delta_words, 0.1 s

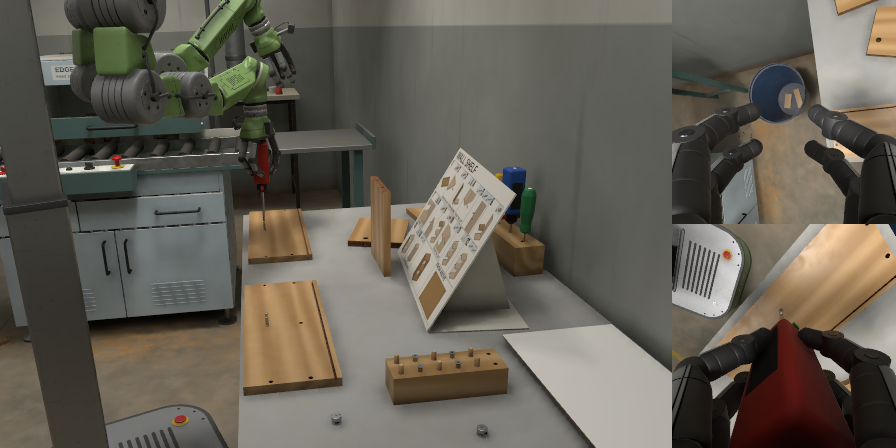R -210 368 1590, 3 100 1, 60 -2 80, 20, tips 20 -17 144, 18 19 145, -18 17 145, -18 -16 144. L -149 140 1828, 39 87 30, -2 34 -94, 40, tips 18 28 147, 18 -28 147, -18 -27 147, -18 28 147. Base. Camera 553, -1 31 95, 100 3 0

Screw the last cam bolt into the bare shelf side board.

R left 1 down 10 near 2 cw 1 close 14t499531481i501452465m501455468r501545467 L right 0 tipaway 0 B500500500
